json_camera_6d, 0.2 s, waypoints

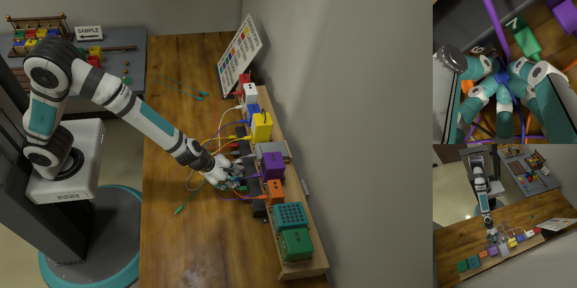R 66 129 1034, 61 42 67, -78 47 41, 10, tips 0 -23 144, 15 -4 149, 6 6 144, -5 6 146, -12 -4 149. Base. Camera 906, 1 -63 -78
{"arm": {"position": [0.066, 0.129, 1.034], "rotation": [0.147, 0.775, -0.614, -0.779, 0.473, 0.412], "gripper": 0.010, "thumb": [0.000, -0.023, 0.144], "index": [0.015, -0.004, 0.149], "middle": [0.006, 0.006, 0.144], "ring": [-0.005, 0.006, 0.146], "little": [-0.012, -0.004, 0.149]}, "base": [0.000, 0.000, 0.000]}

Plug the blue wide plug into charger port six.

{"arm": {"position": [0.068, 0.130, 1.038], "rotation": [0.155, 0.775, -0.613, -0.783, 0.474, 0.402], "gripper": 0.000, "thumb": [0.000, -0.020, 0.143], "index": [-0.004, 0.001, 0.138], "middle": [0.000, 0.000, 0.139], "ring": [0.003, -0.004, 0.139], "little": [0.005, 0.002, 0.139]}, "base": [0.000, 0.000, 0.000]}
